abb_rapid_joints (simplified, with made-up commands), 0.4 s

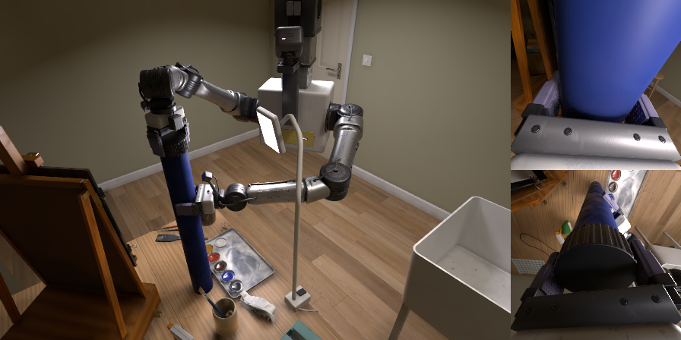R joints 128 20 -119 52 126 -101 130, 627 -214 643, 0 0 -100, -98 22 0, 87. L joints 79 4 -87 71 68 1 11, 630 -217 439, 38 -92 0, -92 -38 -1, 80. Torso joints 584. Camera 1246 288 1032, -78 -31 -54, -34 94 -4
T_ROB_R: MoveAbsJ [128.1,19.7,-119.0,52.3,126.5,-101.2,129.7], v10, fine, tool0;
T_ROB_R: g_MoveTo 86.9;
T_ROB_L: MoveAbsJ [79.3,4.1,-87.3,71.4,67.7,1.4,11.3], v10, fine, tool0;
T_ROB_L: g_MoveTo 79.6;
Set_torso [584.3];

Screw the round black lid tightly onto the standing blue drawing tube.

T_ROB_R: MoveAbsJ [128.0,19.6,-119.0,52.2,126.6,-101.6,129.0], v10, fine, tool0;
T_ROB_R: g_MoveTo 77.0;
T_ROB_L: MoveAbsJ [80.1,4.2,-88.6,71.6,68.2,2.1,12.3], v20, fine, tool0;
T_ROB_L: g_MoveTo 92.1;
